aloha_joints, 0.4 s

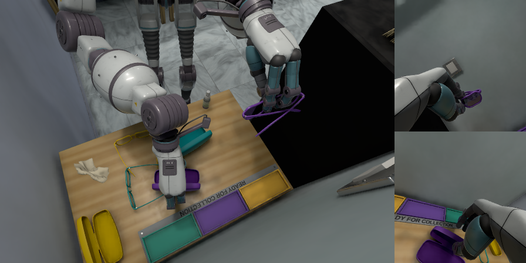R joints 44 11 -39 82 5 -76 43, 782 -14 104, 1 0 -100, 100 -9 1, 38, tips 21 29 153, 34 87 155, 9 87 154. L joints 28 14 -18 126 -22 -81 33, 686 197 386, 54 18 -82, -78 -25 -57, 0, tips 21 -47 152, 35 -63 155, 9 -66 154. Torso joints 562. Base. Camera 908 -6 743, -42 10 -90, 11 99 6
[0.488, 0.244, -0.315, 2.207, -0.382, -1.422, 0.568, 0.00, 0.021, -0.047, 0.152, 0.035, -0.063, 0.155, 0.009, -0.066, 0.154, 0.762, 0.185, -0.688, 1.429, 0.082, -1.320, 0.753, 0.32, 0.021, 0.029, 0.153, 0.034, 0.087, 0.155, 0.009, 0.087, 0.154, 0.562, 0.000, 0.000, 0.000]

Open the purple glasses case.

[0.489, 0.244, -0.315, 2.209, -0.382, -1.423, 0.568, 0.00, 0.025, -0.073, 0.141, 0.030, -0.049, 0.149, 0.008, -0.053, 0.147, 0.750, 0.180, -0.691, 1.402, 0.067, -1.285, 0.761, 0.20, 0.021, 0.035, 0.153, 0.034, 0.078, 0.155, 0.009, 0.079, 0.154, 0.562, 0.000, 0.000, 0.000]
